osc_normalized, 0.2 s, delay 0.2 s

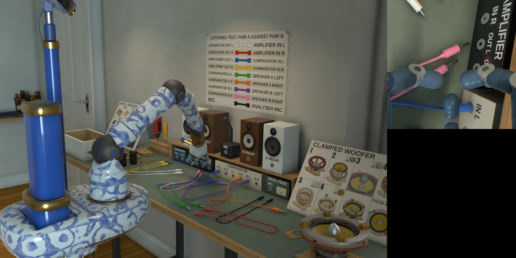R 674 219 80, 41 44 -80, 90 -30 30, 23, tips 0 -19 133, 17 9 133, -17 10 133. Base. Camera -591 -1249 642, 63 75 -20, 77 -64 0

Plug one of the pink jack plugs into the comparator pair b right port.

[0.069, 0.088, -0.056, -0.001, 0.002, 0.116, 0.62, 0.000, 0.000, 0.000, 0.000, 0.000, 0.000, 0.000, 0.000, 0.000, 0.000, 0.000, 0.000]
